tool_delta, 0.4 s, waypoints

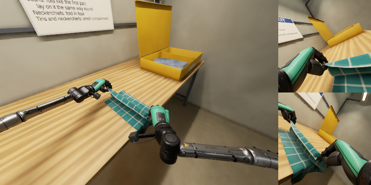R 60 390 333, -9 81 57, 8 -57 82, 0, tips 14 44 124, 25 49 125, 4 51 127, -13 47 122, -28 49 110. L -201 390 568, 34 78 53, -25 62 -75, 0, tips 15 -44 122, 21 -57 125, 4 -57 124, -13 -53 122, -28 -54 109. Base. Head 0 28. Camera 1290, 0 59 80, 100 0 0

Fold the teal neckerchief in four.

R480544490496500500500t503520491i495488495m501490495l500500500 L513453500499500503501t502492497i499509497m500502499r500499500l500499500 B500500499
